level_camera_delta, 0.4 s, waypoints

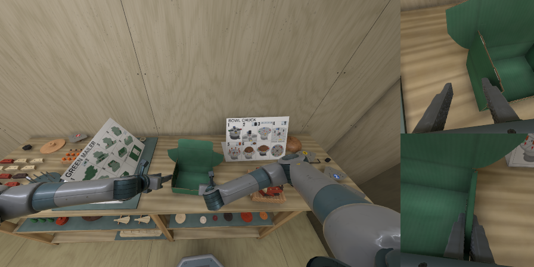R 67 744 386, 5 77 64, 100 1 -9, 9. L -189 648 377, 28 75 60, 96 -17 -23, 55. Base. Camera 772, 0 67 74, 100 0 0

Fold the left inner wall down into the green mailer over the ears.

R500507500500499499491 L527503509502486516501 B500500500
